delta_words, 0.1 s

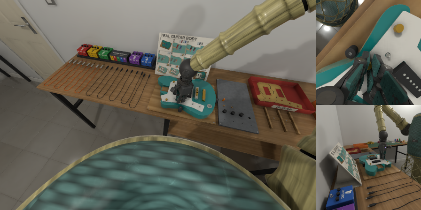R 139 556 431, 0 100 0, -23 0 97, 8. Base. Head 7 55. Camera 636, 0 82 57, 100 0 0

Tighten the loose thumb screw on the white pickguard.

R right 0 cw 29 close 8 B500500500 E500500
